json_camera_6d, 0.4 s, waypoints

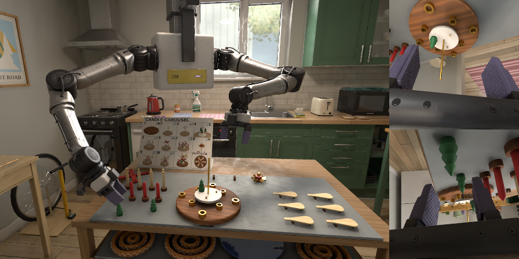R -270 238 805, 58 77 27, -14 -23 96, 48. L 159 36 906, -14 99 6, 73 15 -66, 90. Base. Camera 1360, -1 -97 -23
{"right": {"position": [-0.270, 0.238, 0.805], "rotation": [-0.800, 0.599, 0.025, -0.142, -0.229, 0.963], "gripper": 0.048}, "left": {"position": [0.159, 0.036, 0.906], "rotation": [0.665, 0.051, 0.745, 0.733, 0.148, -0.664], "gripper": 0.090}, "base": [0.000, 0.000, 0.000]}

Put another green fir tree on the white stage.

{"right": {"position": [-0.268, 0.289, 0.818], "rotation": [-0.805, 0.593, 0.020, -0.141, -0.223, 0.965], "gripper": 0.048}, "left": {"position": [0.159, 0.036, 0.906], "rotation": [0.665, 0.051, 0.745, 0.733, 0.148, -0.664], "gripper": 0.090}, "base": [0.000, 0.000, 0.000]}
